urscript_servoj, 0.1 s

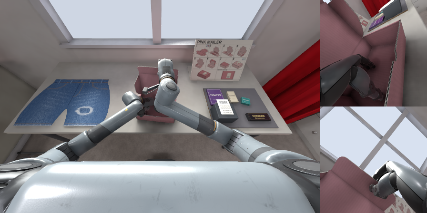R joints 25 24 -53 115 -38 -73 70, 571 -11 294, 69 0 -72, 72 0 69, 0, tips 17 41 122, 24 56 125, 6 54 125, -13 53 122. L joints 14 35 -45 107 34 -54 -2, 489 65 19, 0 1 -100, -62 78 1, 80, tips 16 -4 125, 28 -95 126, 6 -106 124, -17 -99 121. Torso joints 668. Base. Camera 112 0 668, 53 0 -85, 0 -100 0
servoj([0.4363, 0.4233, -0.9251, 2.0069, -0.6659, -1.2676, 1.2142]) # right
rq_move(255) # right
set_thumb([0.017, 0.041, 0.122]) # right
set_index([0.024, 0.056, 0.125]) # right
set_middle([0.006, 0.054, 0.125]) # right
set_ring([-0.013, 0.053, 0.122]) # right
servoj([0.2364, 0.6041, -0.7815, 1.8684, 0.5999, -0.9440, -0.0310]) # left
rq_move(43) # left
set_thumb([0.016, -0.004, 0.125]) # left
set_index([0.028, -0.095, 0.126]) # left
set_middle([0.006, -0.106, 0.124]) # left
set_ring([-0.017, -0.099, 0.121]) # left
set_torso([0.668])
set_base([0.000, 0.000, 0.0000])

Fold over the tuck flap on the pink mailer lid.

servoj([0.3813, 0.4747, -0.9949, 1.9061, -0.9197, -1.1595, 1.4403]) # right
set_thumb([0.019, 0.056, 0.116]) # right
set_index([0.023, 0.043, 0.120]) # right
set_middle([0.006, 0.046, 0.121]) # right
set_ring([-0.013, 0.049, 0.119]) # right
servoj([0.2455, 0.5935, -0.7992, 1.8252, 0.6071, -0.9497, -0.0404]) # left
rq_move(94) # left
set_thumb([0.017, -0.016, 0.126]) # left
set_index([0.027, -0.086, 0.127]) # left
set_middle([0.006, -0.098, 0.126]) # left
set_torso([0.666])
set_base([0.000, 0.000, 0.0002])
